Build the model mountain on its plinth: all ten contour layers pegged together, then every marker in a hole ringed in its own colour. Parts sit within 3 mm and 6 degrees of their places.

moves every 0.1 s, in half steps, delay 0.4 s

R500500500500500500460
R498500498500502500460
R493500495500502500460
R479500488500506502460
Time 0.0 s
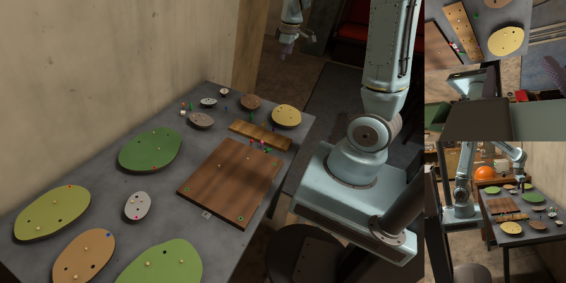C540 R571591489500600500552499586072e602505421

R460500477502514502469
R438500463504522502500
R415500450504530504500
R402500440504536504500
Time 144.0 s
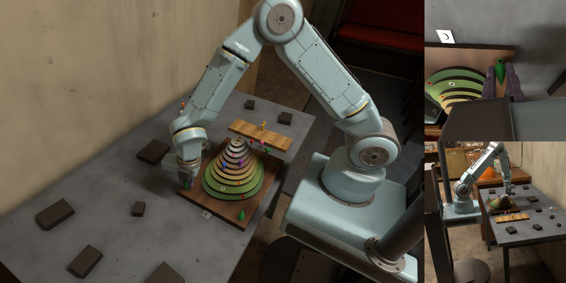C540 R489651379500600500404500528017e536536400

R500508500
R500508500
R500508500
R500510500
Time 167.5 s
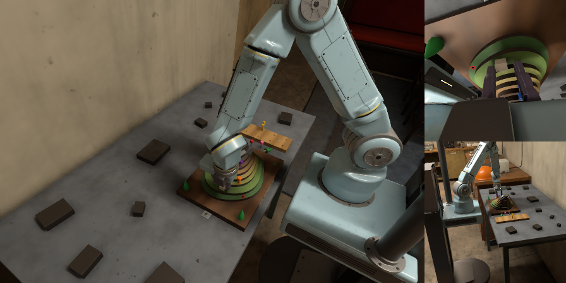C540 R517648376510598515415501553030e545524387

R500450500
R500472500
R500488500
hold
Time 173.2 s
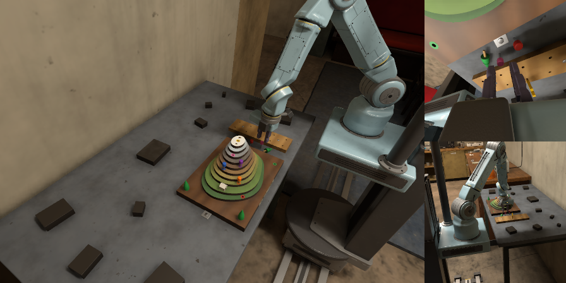C540 R556651436500600501431499572023e589529459

hold
hold
hold
R500500500500500500477
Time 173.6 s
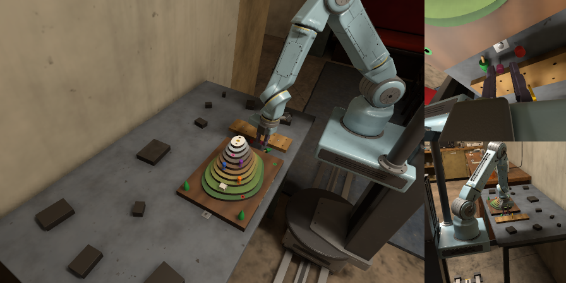C540 R556655436499600500431499572023e587531458

hold
hold
hold
hold
hold
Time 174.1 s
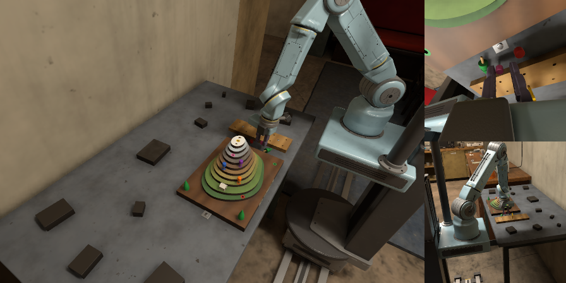C540 R555655436499600500431499572022e587531458

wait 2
R500494500
R500484500
R502472500
R502464500
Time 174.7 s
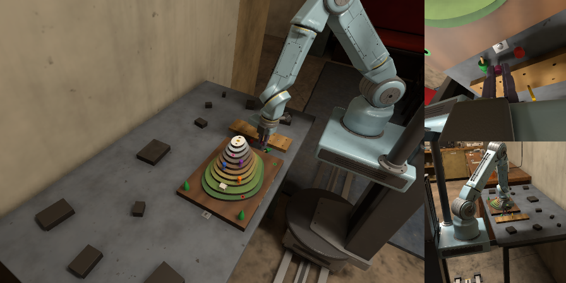C540 R555655436499600500431499572011e587531458

R500474500
R498488500
hold
hold
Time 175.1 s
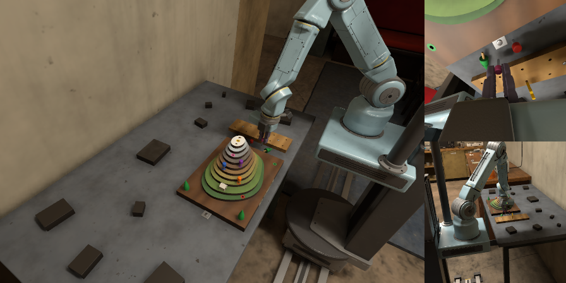C540 R556651436499600500431499572011e589529459

hold
R500494500
R500484498
R493462491500498500500
R482438480500496500500
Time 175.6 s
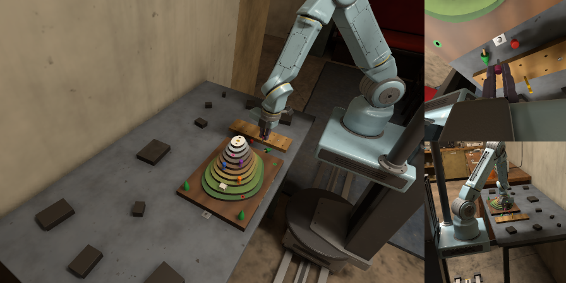C540 R555648436499600500431499572011e591527460

R468416460500492500500
R454406442500488500500
R440412427500486500500
R431430418498484500500
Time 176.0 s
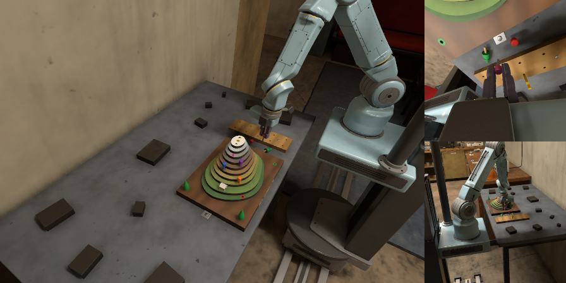C540 R555644436499600500430499572011e594525461

R429460415498484500500
R429484415500484500500
R436508424500484500500
R445524437498486500500
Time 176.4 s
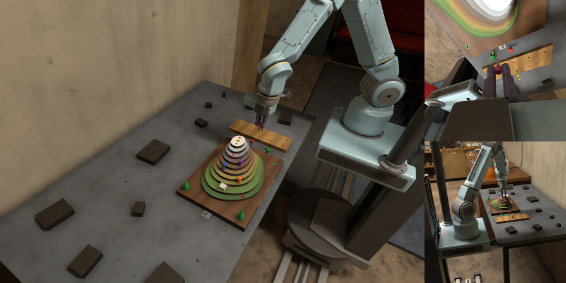C540 R545625424498600500425499566011e598521459

R461538455498492502500
R475544471500496502500
R488532484
R494518495
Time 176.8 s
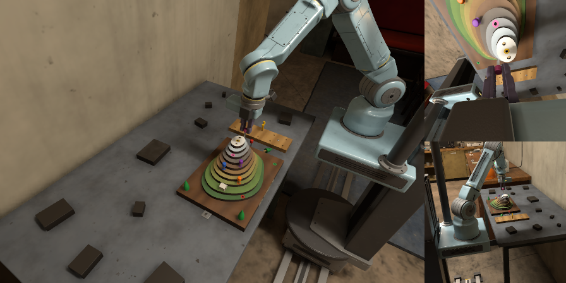C540 R530620406499600500417499556011e588530451

hold
hold
hold
hold
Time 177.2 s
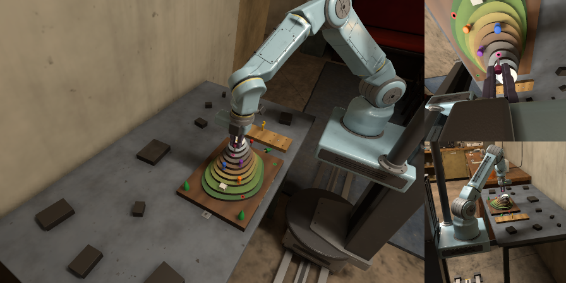C540 R524628399499600499415499553011e581539445

hold
R500504500498498498500
R498506500498498496500
R496506500500500496500
R498506498500500496500
R498506500
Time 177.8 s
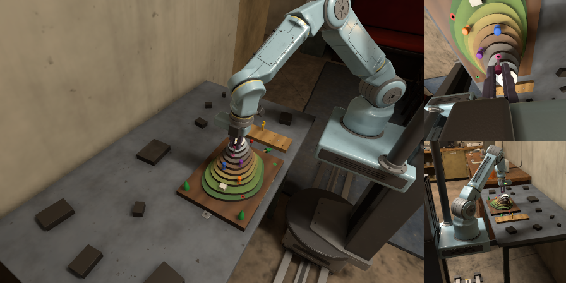C540 R524629399499600499415499553011e581539445

R498508500
R500508500
R500508500
R500510500
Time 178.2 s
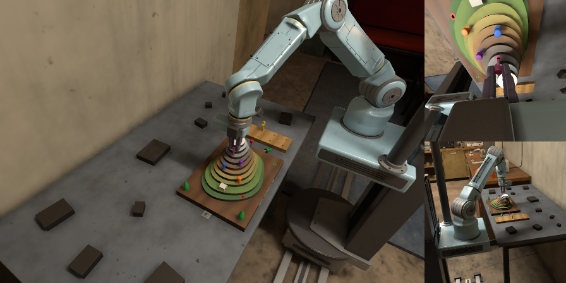C540 R524630399502600499415502552011e580541445

R502510498
R502508498
hold
hold
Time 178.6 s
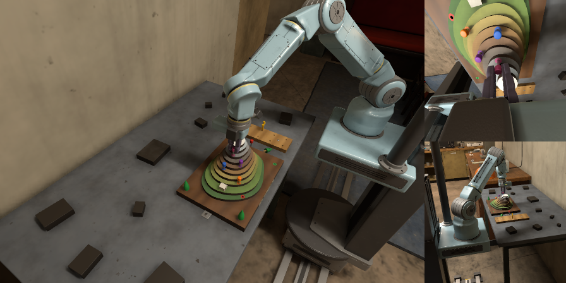C540 R523632399502600499415502552011e579542445

R500502498500500500511
R500500498
hold
hold
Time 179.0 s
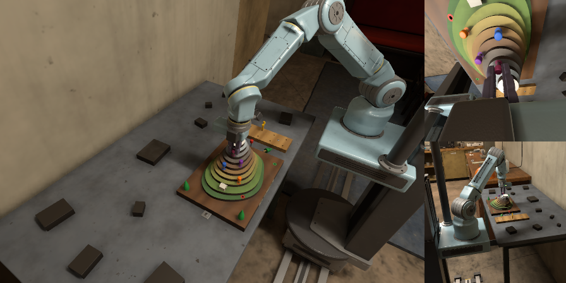C540 R524633399502600499415502552011e579542445

hold
R500500500
hold
hold
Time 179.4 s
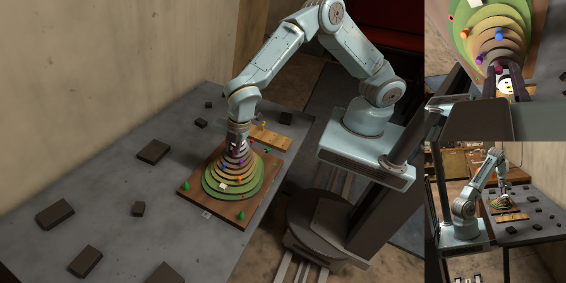C540 R524633398502600499415502552022e579543445

R502492500
R504480498
R504462498
R502452500
R505462511
R512478521
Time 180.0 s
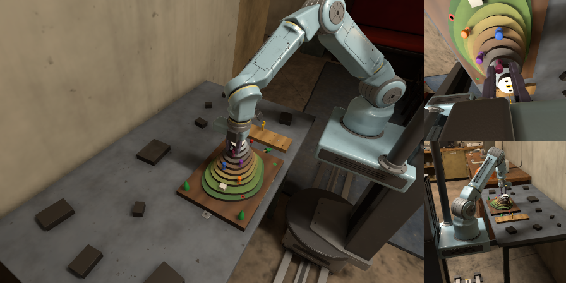C540 R524632398502600499415502552022e579542445

R523492541
R533502560
R543518577500498500500
R548534588500496500500
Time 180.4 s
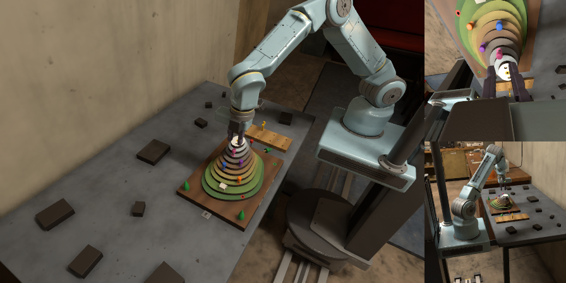C540 R525624400502600499415502552022e582538446

R550552590500488500500e515484560
R550568590502480502500
R547578582502476502500
R540576569502474502500
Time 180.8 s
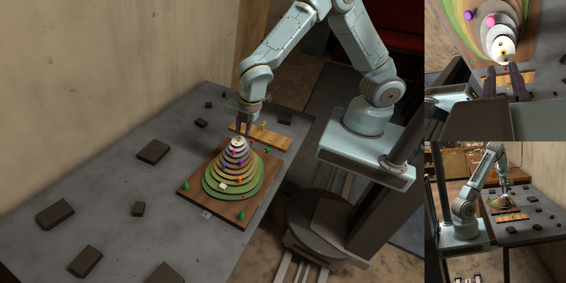C540 R533626414501600499414502551022e587531454

R528566552502478502500
R516548532502484500500
R506530515500492500500
R501516506
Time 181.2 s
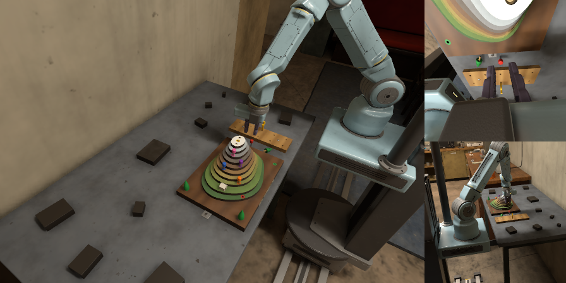C540 R544641432500600499407500537022e589529465

hold
hold
hold
hold
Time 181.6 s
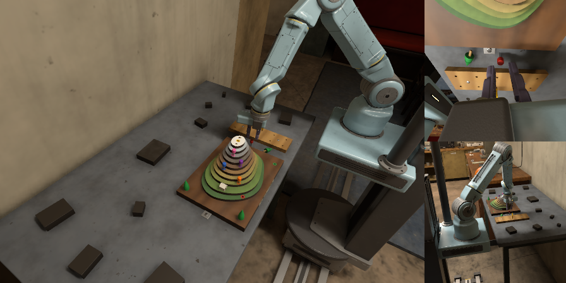C540 R547650439500600500404500528022e586533468

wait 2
R498502498
R498504498502500500500
R500510500
R500516500
R498520500
R496518500
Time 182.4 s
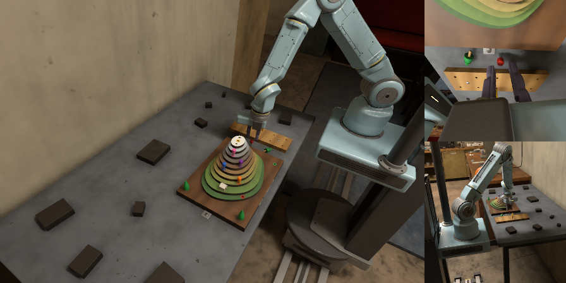C540 R547651438500600500404500528022e585533468

R498512500
R500506500
hold
hold
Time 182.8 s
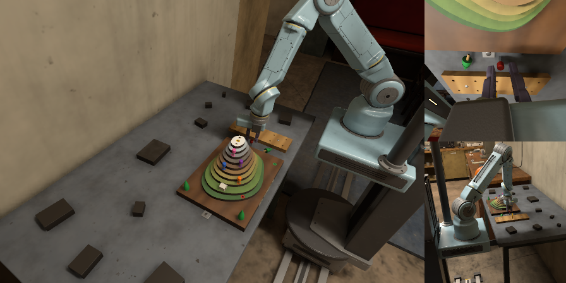C540 R547654438500600501404499528022e584535467

R500500500500500500478
hold
hold
hold
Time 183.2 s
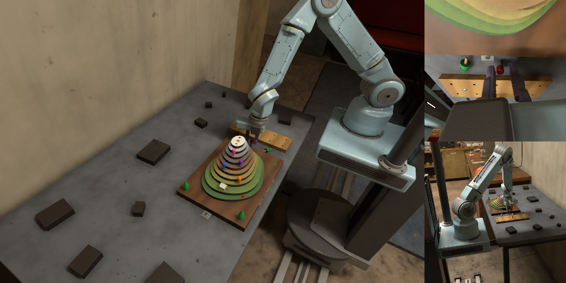C540 R546655438499600501404499528022e583536466

hold
hold
R500494500
R500486500
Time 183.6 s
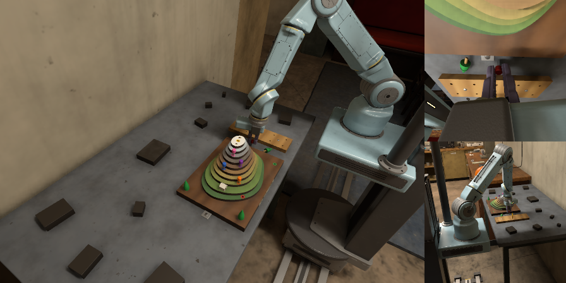C540 R546655438499600501404499528011e583536466

R499462492
R496438481500502500500
R491416459500504500500
R486406432500508500500
R481410405500510500500
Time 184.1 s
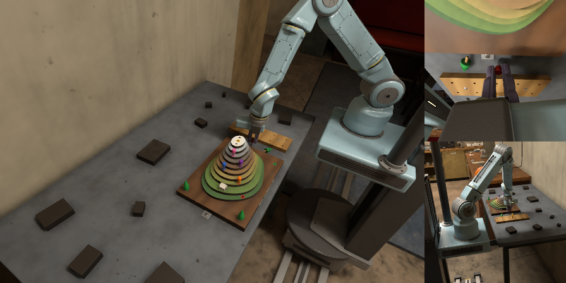C540 R546654438499600501404499528011e583535467

R477426389500512500500
R471456382500514498500
R472480376500514498500
R472498378500514500500
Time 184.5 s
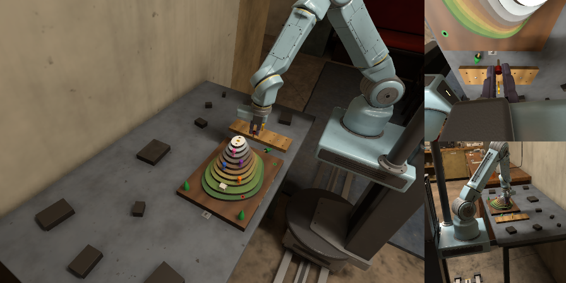C540 R544637429499600501405499532011e591527464

R474510380500514502500
R475528386500512500500
R476546397500512500500
R481560421498510500500
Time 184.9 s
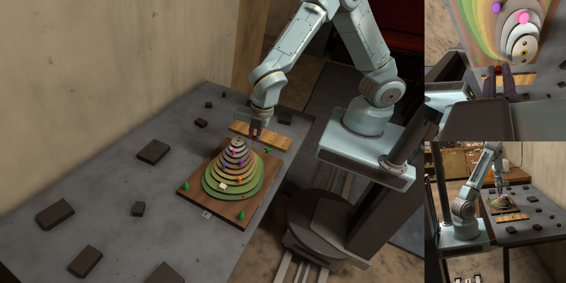C540 R538626404500600501409500541011e589530450

R488566448498506502500
R493562473
R495552489
R498532498
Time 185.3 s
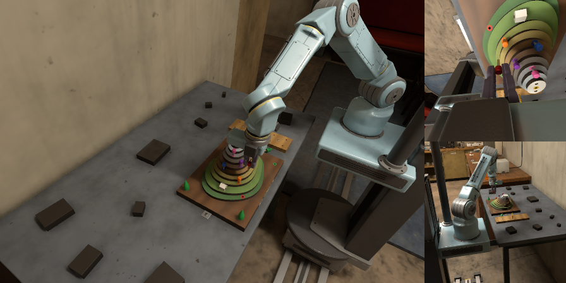C540 R533631379500600502413499550011e582543432

R500516500
hold
hold
hold
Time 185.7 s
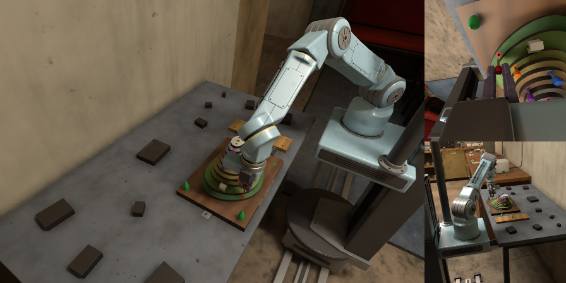C540 R531645371500600501415499552011e578553424

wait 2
R500502502500500498500
R500504504500500496500
hold
R498504502498500498500
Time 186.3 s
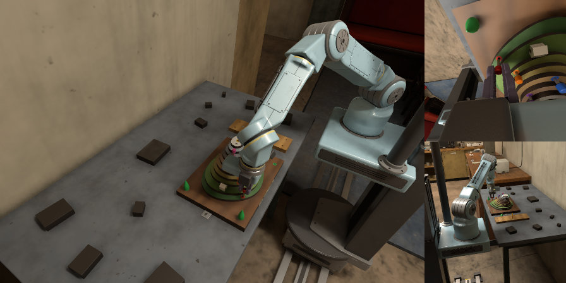C540 R531647371499600501414499552011e578554424

R500506502
R500508502500502498500
R500506498
R500510498
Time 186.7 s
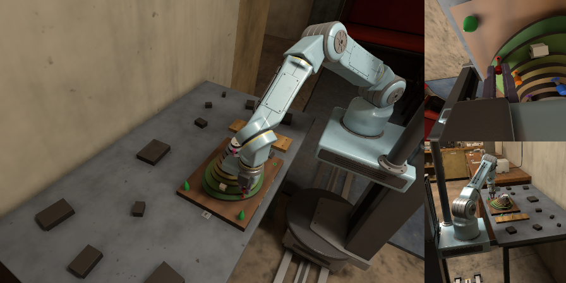C540 R531647371501600501414501552011e577555424

R500514500
R502518500
R502520500
R502518500
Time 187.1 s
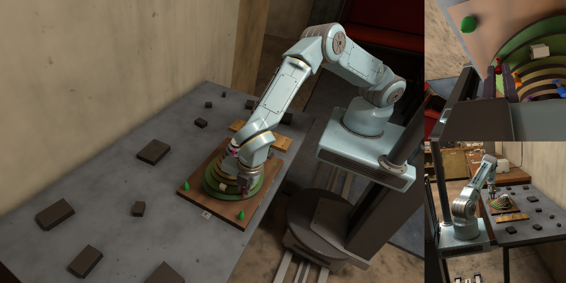C540 R531648372502600501415502553011e577556425

hold
hold
R500508502
R500492502
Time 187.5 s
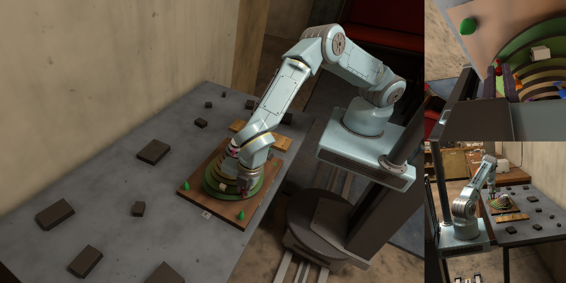C540 R530649371502600500415501553011e576556424

R500484500
R498480500
R498482500
R500488500
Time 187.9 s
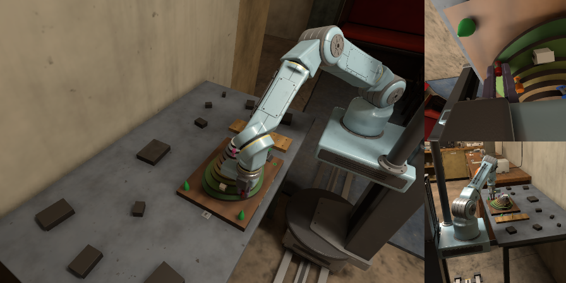C540 R531651372503600500415502553011e576557424

hold
hold
hold
hold
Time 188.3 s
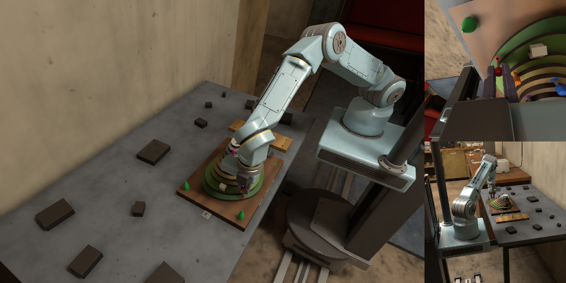C540 R530647372502600500415502553011e577555425

hold
R500504500500502502500
R502508500500502504500
R502510500498500504500e497500508
R500510498498500504500e495502507
R500510500
R502508498
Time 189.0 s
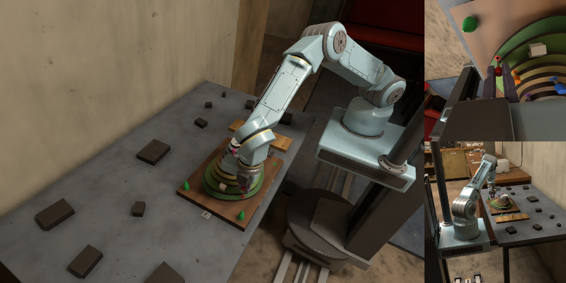C540 R530647372502600500415501553011e577555425

R500508500
R500508500
R500508500
R500510500
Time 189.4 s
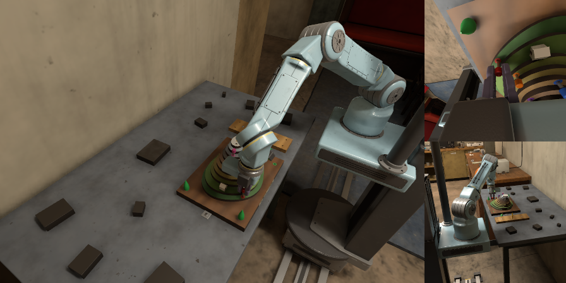C540 R531649371500600499415500553011e576555425

R500508500
R500504500
hold
hold
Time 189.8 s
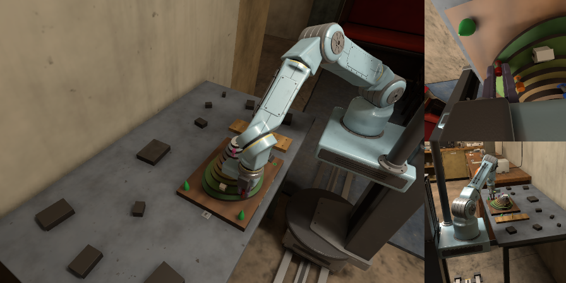C540 R531651371499600499415500553011e576556425

R500502500500498500512
hold
R500500500
hold
hold
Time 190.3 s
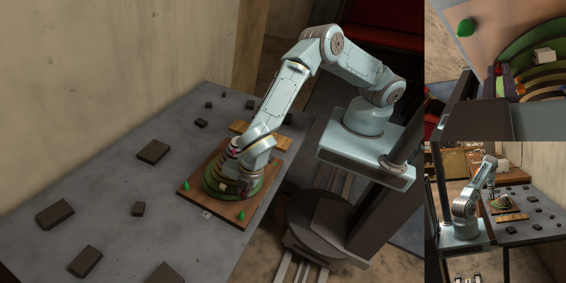C540 R531652371499600499415500553011e576556425

hold
hold
R502494498
R504484498
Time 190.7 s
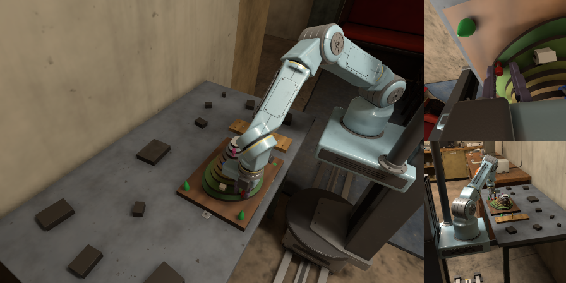C540 R531652372499600499415500553023e576556425

R504460498
R502438500500502500500
R504422504500504500500
R505420509500510498500
R507436523502522498500
R512458540504538496500
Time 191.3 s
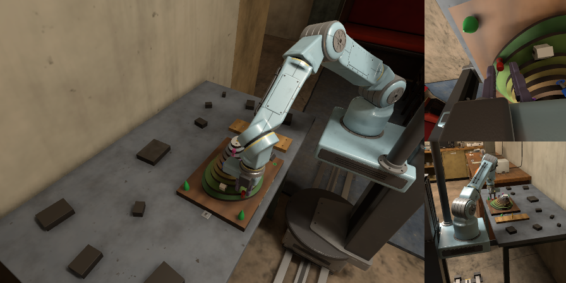C540 R531647371499600499415500553023e577554426

R517480558505554494500
R520494571505566494500
R523500577505574493500
R525500577505578491500
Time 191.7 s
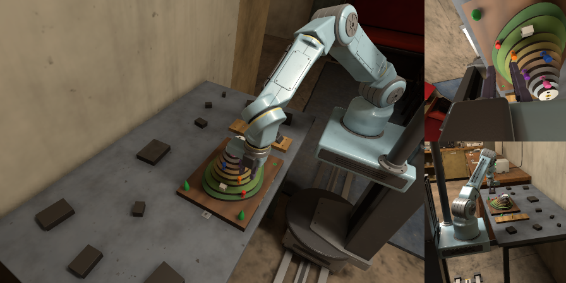C540 R532631374500600500420500560023e582544429

R525500577503576490500
R525500577501576492500
R525500577499576492500
R524500575499576490500
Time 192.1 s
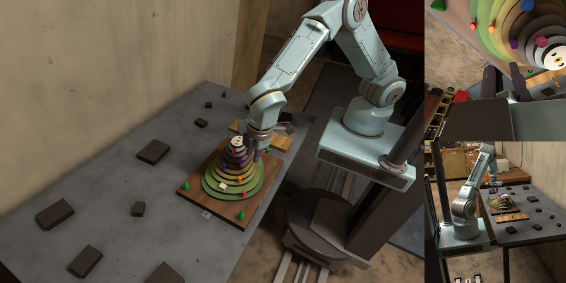C540 R537628388504600502457500590023e587535435

R523500577497578490500
R524500575497578492500
R524498575495576491500
R522498575495576493500
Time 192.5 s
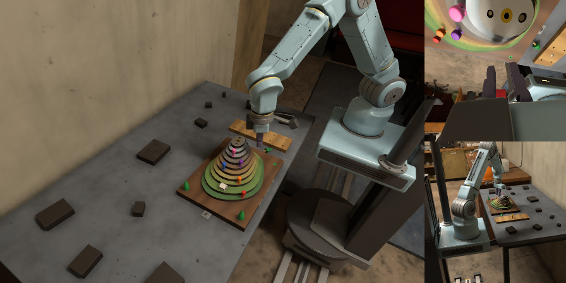C540 R543628405511599498515501599023e592528443

R521500577493576493500
R522500575493576495500
R519498577492576497500
R520500575490576497500
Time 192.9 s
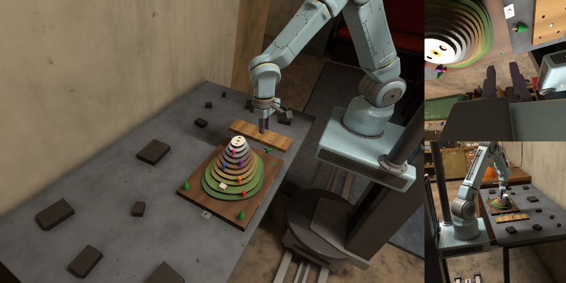C540 R548628422513598487568500573023e597522452

R519508577490576499500
R518518575492574501500
R516532568494568501500e504502549
R513546560494558501500e489512557
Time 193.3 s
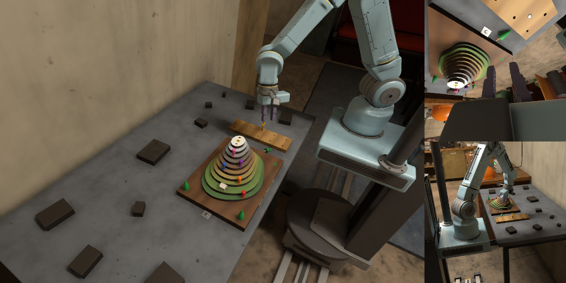C540 R553628439505597476597501523023e604517460

R509552543496540502500
R507548525498524502500
R503532512498512502500
R501518506
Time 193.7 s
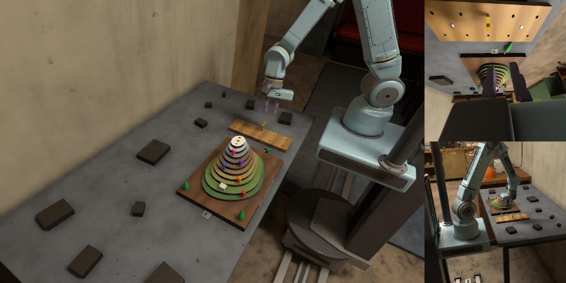C540 R557632455489595471594500467023e608515470

R500506500500500500500
hold
hold
hold
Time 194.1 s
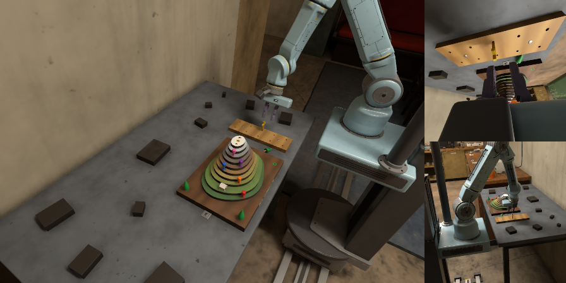C540 R558642462482594471585500447023e603520480

hold
hold
R498502500500500500495
R494506501500502500500
R492512501
